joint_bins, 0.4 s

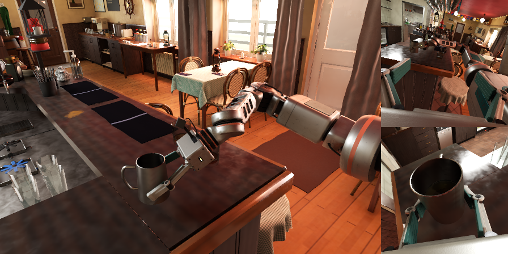R joints -29 108 40 107 -141 69 43, 654 -586 93, 79 -32 -52, -37 -93 0, 82. L joints 69 33 -10 130 -92 79 -12, 335 75 298, 3 -100 -7, -100 -3 1, 144. Torso joints 319. Camera 925 -64 539, -56 -70 -44, -77 64 -4

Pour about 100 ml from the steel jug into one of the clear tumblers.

185 72 129 170 112 201 71 128 128 128 128 128 128 128 128 255 128
